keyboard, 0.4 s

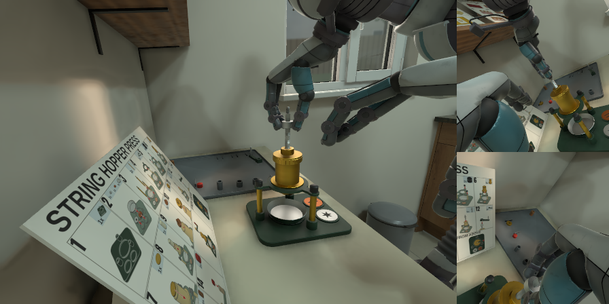R 130 84 466, 0 100 1, -63 -1 77, 22, tips 22 36 153, 34 78 155, 9 79 155. L 197 109 251, -27 89 35, 54 45 -71, 119, tips 21 14 152, 30 -130 154, 6 -130 154. Base. Camera 344, -2 30 95, 100 7 0

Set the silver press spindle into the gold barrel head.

R> d1 w1 q36 z7 thumb 0 -3 0 index 0 5 0 middle 0 5 0
